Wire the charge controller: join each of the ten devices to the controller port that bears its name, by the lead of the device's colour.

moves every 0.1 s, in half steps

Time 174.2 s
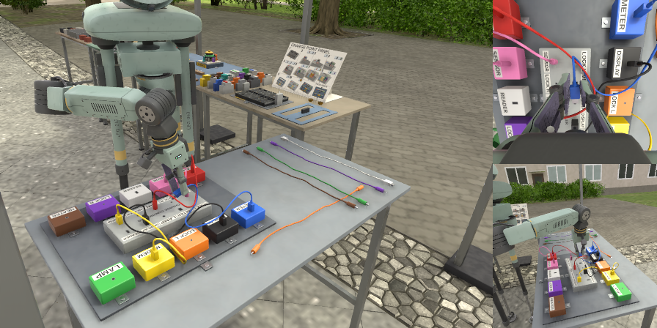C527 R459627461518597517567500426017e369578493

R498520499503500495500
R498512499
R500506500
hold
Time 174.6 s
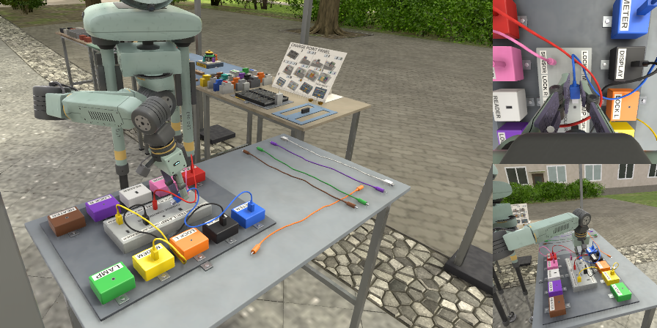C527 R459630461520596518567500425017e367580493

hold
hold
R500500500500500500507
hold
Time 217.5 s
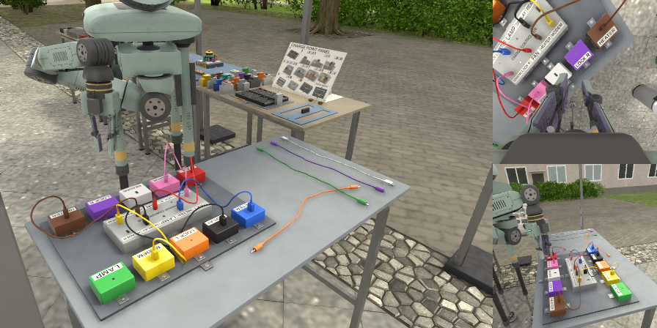C527 R408604479499600491400499503025e341567540

R595512583508484498500e513480482
R596512586508484498500e517486466
R594512585505484499500e521502440
R594512582505484499500
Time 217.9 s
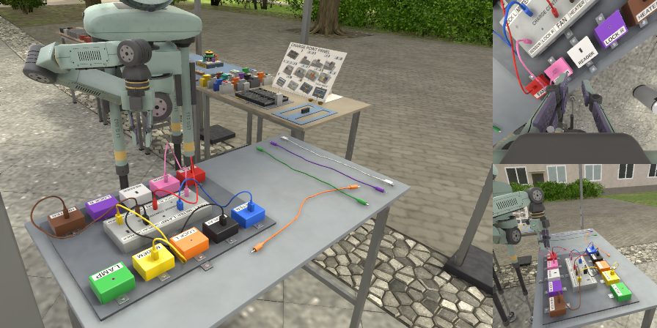C527 R428607497499600494400499491025e345564532

R595512583508484498500e543494418
R594510585507486500500e556484415
R595508583507486500500e574488397
R595504583507484500500e594498381
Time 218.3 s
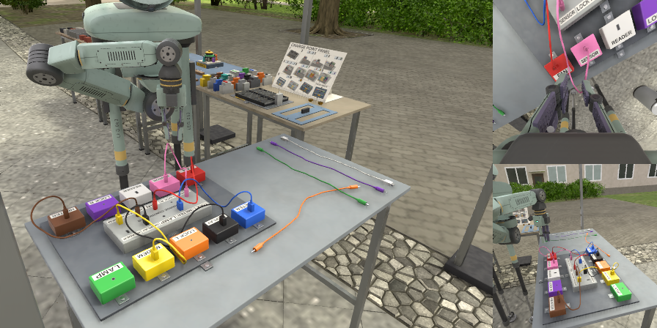C527 R448608514499600498402499480025e357560514

R598502587507484500500e618504372
R598500587505484499500e648512373
R594496585505484499500e663510394
R598494587507484500500e682512413
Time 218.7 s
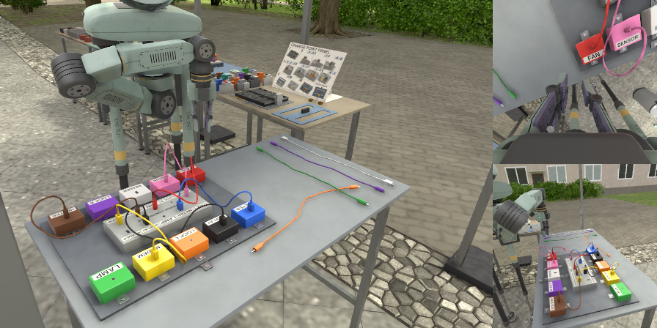C527 R468608533498600501405499469025e387560489

R598492587507486500500e688512438
R598490587507486500500e690514462
R594490585506484501500e677510489
R594490585506484501500e666504513
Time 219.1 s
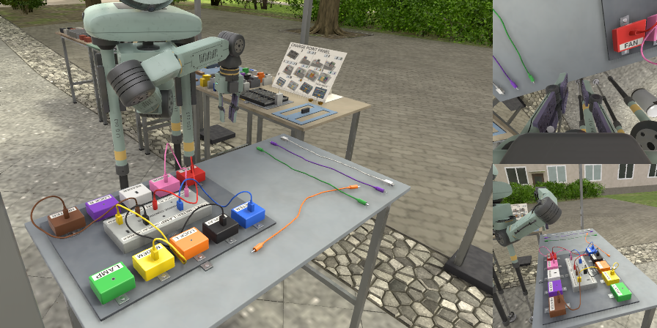C527 R489606551496600505409499458025e427562481

R596490586504484500500e660508528
R596490586505486499500e651514539
R594492585507486500500e631506553
R592504581504484500500e611498560
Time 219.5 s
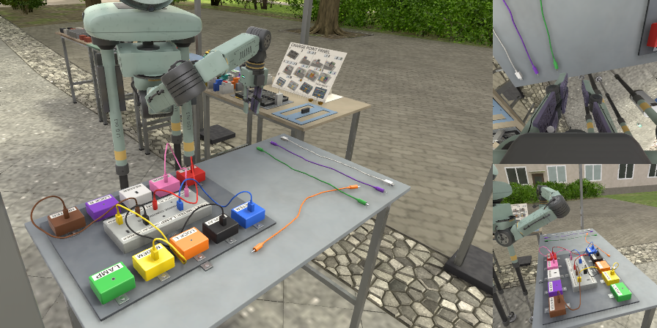C527 R509604569494599508415499448025e459563490

R585528577501484498500
R565562559498486496500
R537596533495488493500
R515614511493488492500
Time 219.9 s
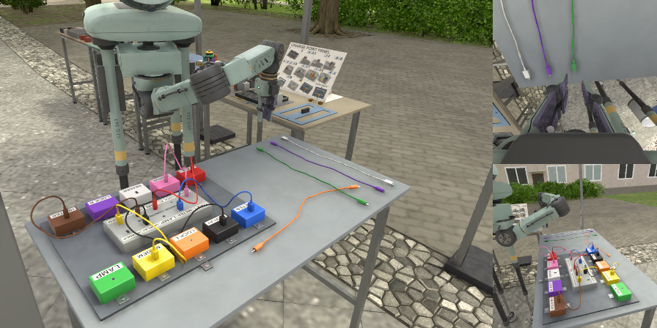C527 R520620580495600505420499440025e476566500

R503616502492490491500
R502596501493494492500
R500562500497496494500
R501534498
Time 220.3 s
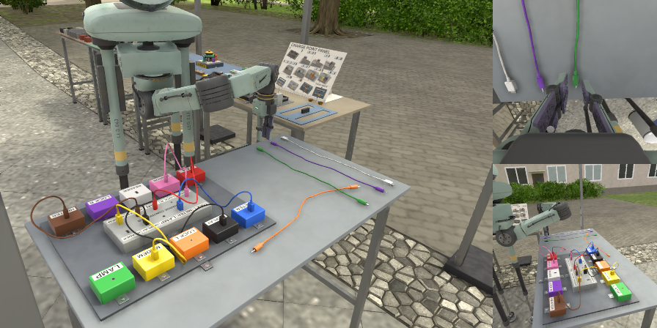C527 R520637580499600500423500436025e479572499

R499516497498498499500
R500506500
hold
hold
hold
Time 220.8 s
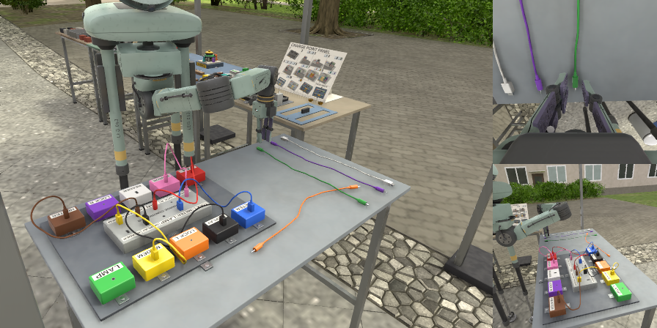C527 R520638580500600500424499435025e480573499

R500512500
R498524499
R498538499501498498500
R500544500
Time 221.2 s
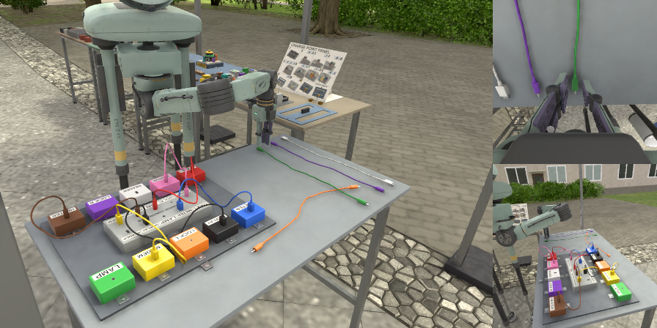C527 R520643580500600500424500435025e480575499

R499536502500498500500
R499524502
R500514500
R500506500500500500485
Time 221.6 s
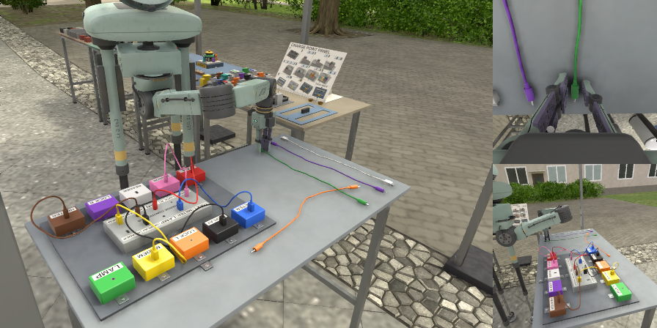C527 R520649580500600500424500434025e481578499

R500502500
hold
hold
hold
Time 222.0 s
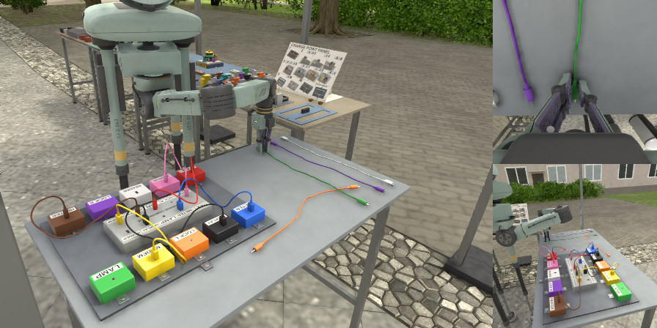C527 R520650580500600500424500434012e481578499

hold
R500484500502500501500
R500462500
R501430498503500502500
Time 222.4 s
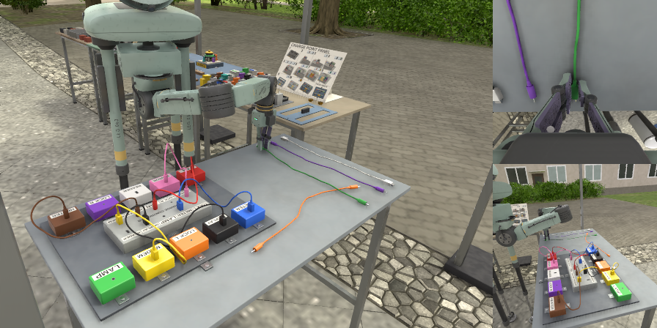C527 R520646580500600501425500434012e481576499

R501404498506500506500
R501388498508500507500
R499378497508500507500
R495376493505500507500
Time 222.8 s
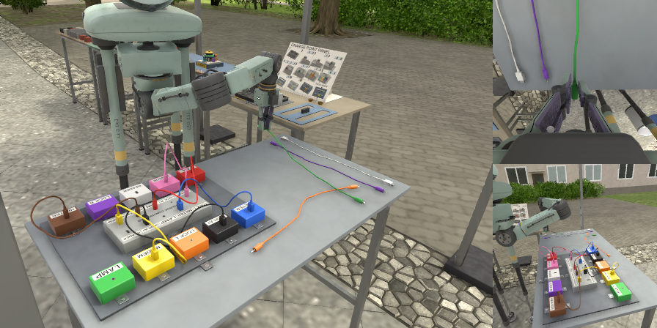C527 R520623579496600506424501434012e477569498

R487386479503500506500
R467422446
R449456413500500500500
R438486395497500498500
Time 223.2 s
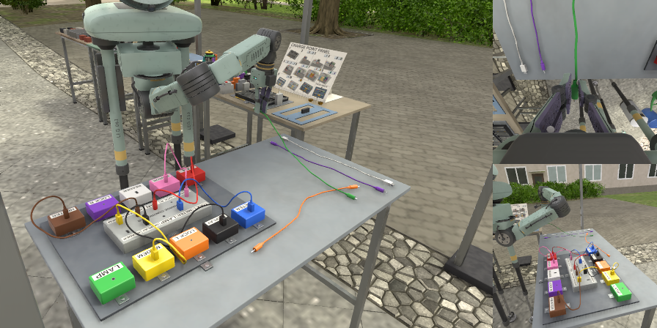C527 R514605569494600507425500434012e466565492

R435502393495498497500
R433508392495498497500
R432508389495500497500e373518452
R433506392494500499500e364502467
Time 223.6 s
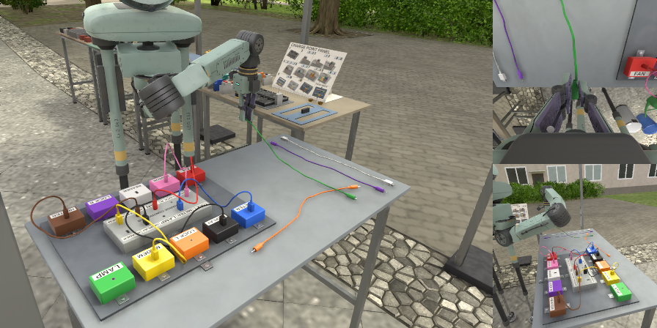C527 R500606546498600505425501434012e442570480

R430506393492500498500e357500480
R428504393493500496500e355508490
R426502400495500497500e353500507
R423500402495500497500e346490526
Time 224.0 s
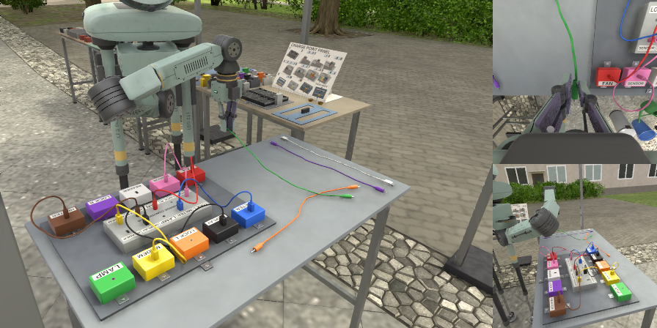C527 R485606523501600501425501434012e411571478

R420498403494500499500e352494537
R416496405492500498500e361498549
R414496404493500496500e366496563
R414494409495498497500e379498569
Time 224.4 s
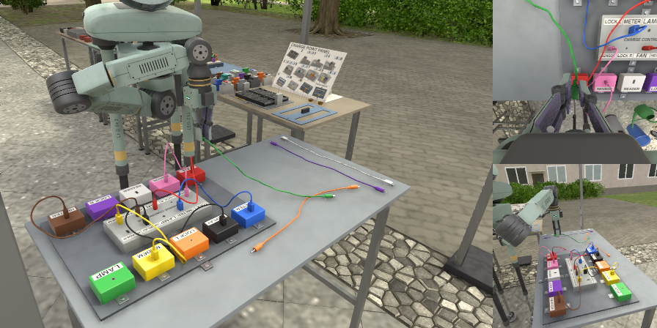C527 R467606503504600497425501434012e380571488

R413492410495498497500e397502570
R415494411495500497500e411498573
R413496410493500496500e424510567
R417512415490500494500e434540550
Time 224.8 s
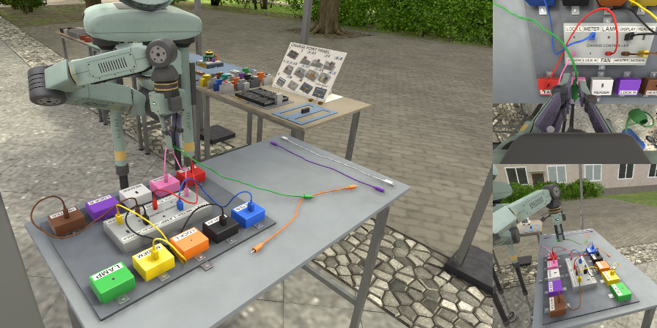C527 R448604484507600494426501433012e359572503

R427536426487500490500e439566541
R451574449482500487500
R476604477478500483500
R491618495474500481500
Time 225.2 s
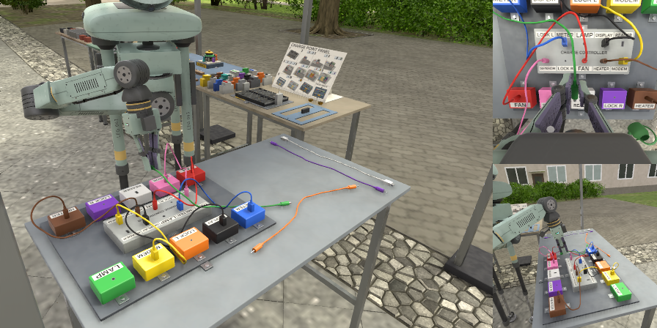C527 R437618472517597482426500433012e347590512

R496616502477502480500
R498590508483500486500
R497562512489500491500
R495530513
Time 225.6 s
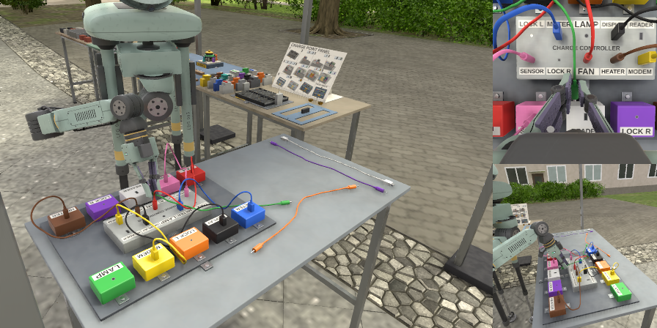C527 R435638474527591469426500433012e340611525

R492504509502500501500
R491490508508500507500
R493484508511500509500
R491486511513500510500
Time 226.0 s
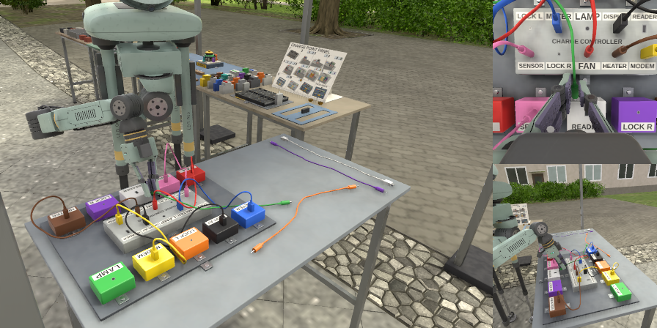C527 R434638475524593473426500433012e340609525

R489488515514500512497
R488490516514500512500
R488490514512500511490
R493478508509500508500
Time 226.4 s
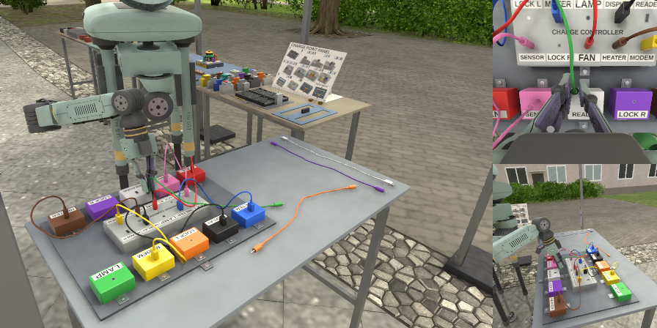C527 R432635478517597481426500433012e341602522

R498456503506500506500
R501424498508500507500
R503398495509500508500
R511386485511504509500
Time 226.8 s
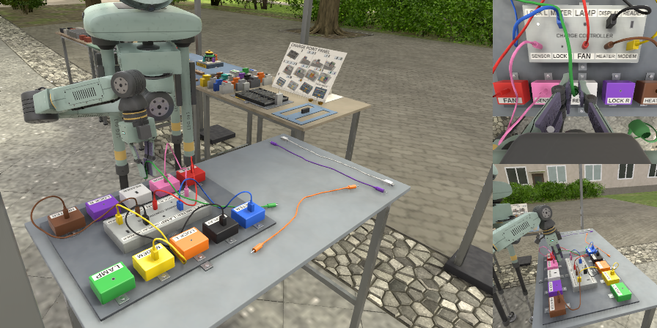C527 R432620478512598486426500433011e344590516

R520392470511510509500e547376474
R538422439513522510500e568376463
R554458411511532509500e585412441
R562496397508536507500e588468419
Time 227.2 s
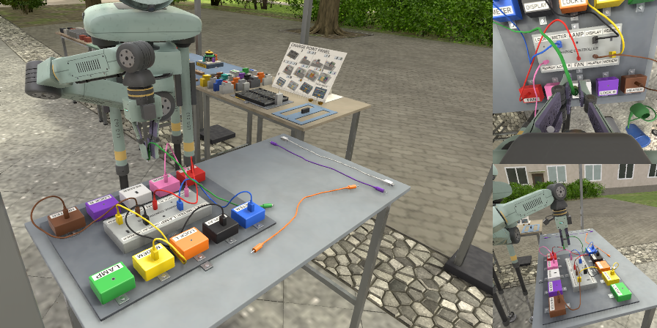C527 R439603466504600495417500445011e358568506

R558522400503536502500
R542560427490526497500
R525592457479516492500
R510604483474508489500
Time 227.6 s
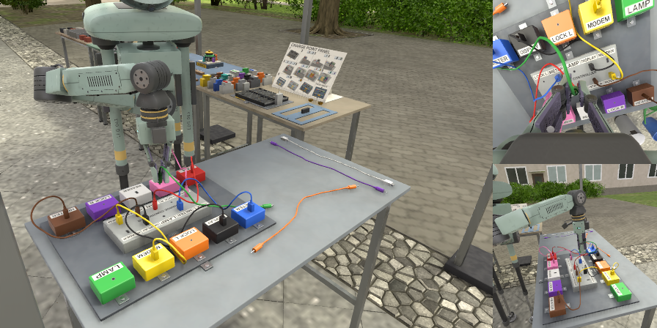C527 R448614450503599490408499462011e367571496

R502598497475502488500
R499570502480500491500
R498542503490500494500
R501522503495500497500
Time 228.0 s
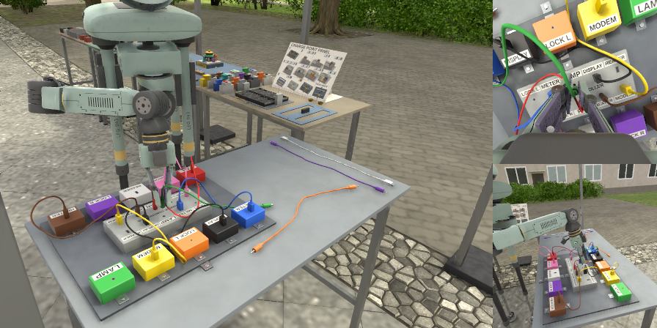C527 R449629450509597476407500463011e360579500

R501514503
R499508502498500499500
hold
hold
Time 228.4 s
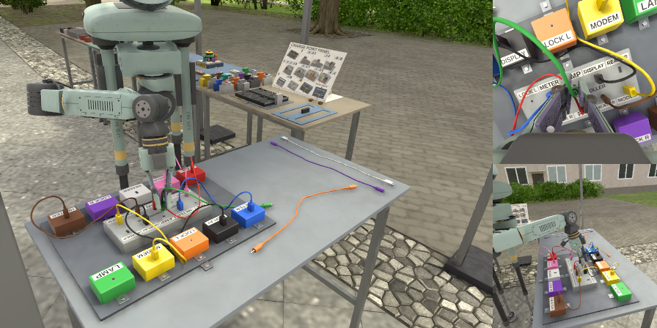C527 R448631450510596474407500463011e359581500

hold
R501502498
R501504498498500499500
R502508501497500498500
